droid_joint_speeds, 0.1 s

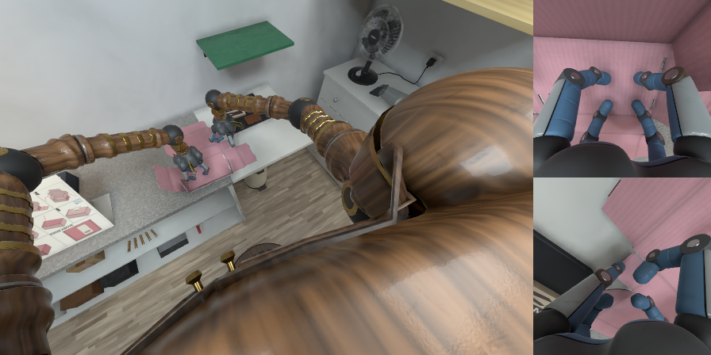R joints 29 63 -88 65 63 -82 -49, 794 -191 28, 0 -4 -100, 4 100 -4, 20, tips 0 -6 182, 34 0 132, 0 34 132, -34 0 132. L joints 18 84 -123 82 88 -57 21, 693 45 21, 0 0 -100, -71 70 0, 60, tips 0 40 179, 39 0 179, 0 -40 179, -40 0 179. Torso joints 522. Base. Camera 92 -35 847, 40 -24 -88, -51 -86 0

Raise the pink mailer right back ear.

[-0.30, 0.19, -0.12, 0.00, -0.18, -0.37, 0.36, 0.97, 0.000, 0.000, 0.000, 0.000, 0.000, 0.000, 0.000, 0.000, 0.000, 0.000, 0.000, 0.000, 0.00, 0.00, 0.00, 0.00, 0.00, 0.00, 0.00, 0.69, 0.000, 0.000, 0.000, 0.000, 0.000, 0.000, 0.000, 0.000, 0.000, 0.017, 0.003, 0.005, 0.000, 0.000, 0.000, 0.00]
